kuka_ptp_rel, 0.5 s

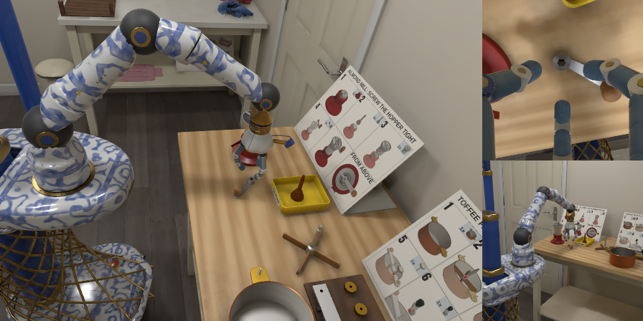R joints -21 40 -16 83 12 58 126, 585 97 64, 0 0 -100, -56 -83 -1, 46, tips 0 -31 147, 27 15 146, -27 15 147. Torso joints 539. Base. Camera 504 -674 788, 4 74 -67, 99 4 11

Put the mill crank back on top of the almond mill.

PTP_REL {A1 0.09, A2 3.41, A3 0.29, A4 0.80, A5 1.20, A6 -3.95, A7 0.65}
GRIP(36.0)
SET_thumb({thumb_x 0.0, thumb_y 5.0, thumb_z 0.0})
SET_index({index_x -4.4, index_y -2.1, index_z -0.1})
SET_middle({middle_x 5.4, middle_y -2.1, middle_z -0.1})
